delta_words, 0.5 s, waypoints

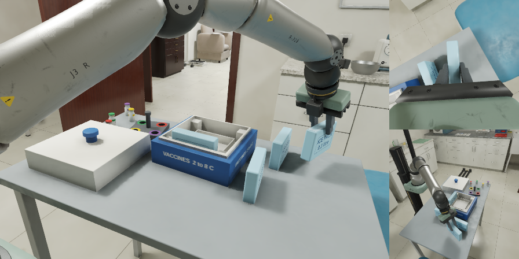R 346 261 631, 34 89 31, 67 0 -74, 28. Camera 1190, 1 40 91, 100 -3 0

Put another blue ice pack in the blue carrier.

R left 66 up 62 away 32 cw 18 tipright 1 close 10
